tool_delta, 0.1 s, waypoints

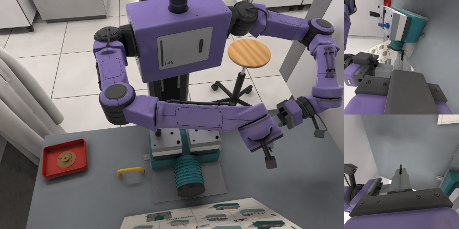R 286 641 344, 48 86 15, -82 50 -27, 4. L 279 641 396, -83 50 -26, 47 87 15, 4. Base. Camera 807, -1 81 58, 100 1 0

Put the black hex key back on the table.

R500500500499500500524 L500500500500500499496 B500500500
